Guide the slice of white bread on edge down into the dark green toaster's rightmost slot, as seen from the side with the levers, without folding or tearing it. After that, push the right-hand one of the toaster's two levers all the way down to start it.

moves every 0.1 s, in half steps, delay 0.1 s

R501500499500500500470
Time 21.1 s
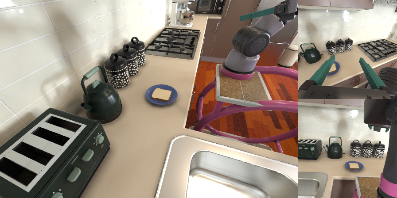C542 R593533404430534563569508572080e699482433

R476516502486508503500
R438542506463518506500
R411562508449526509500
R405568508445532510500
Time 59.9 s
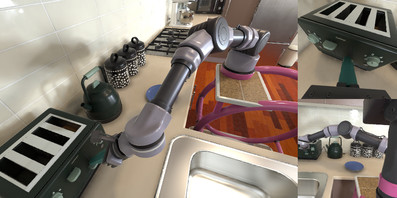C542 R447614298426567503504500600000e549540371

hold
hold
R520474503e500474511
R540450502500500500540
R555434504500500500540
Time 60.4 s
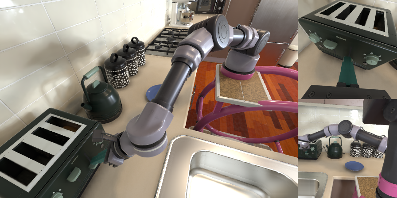C542 R450611298426567503504500600000e549539372

R559436508500502500540
R562434511500502500540
R565432511500500500540
R568432511500500500533
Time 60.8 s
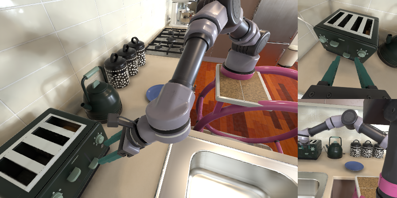C542 R462598299425566503504500600061e554522375

R565436511e529436525
R541458507e514464517
Re504488507
R501498501
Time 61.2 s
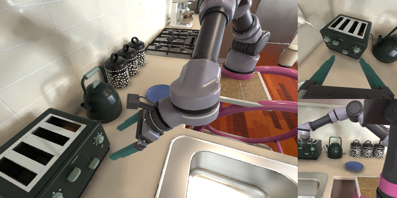C542 R472588301425566503504500600080e559509380

hold
hold
hold
hold
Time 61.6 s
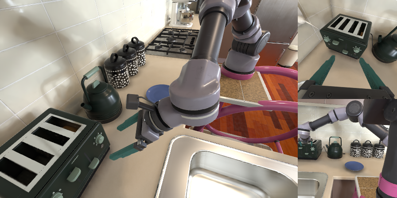C542 R472588301425567503504500600080e559509380

hold
hold
hold
hold
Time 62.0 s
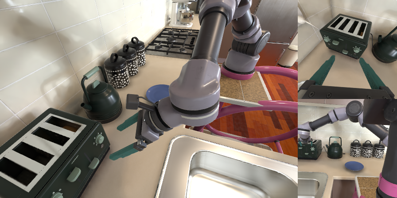C542 R472588301425567503504500600080e559509380

hold
hold
hold
hold
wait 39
done
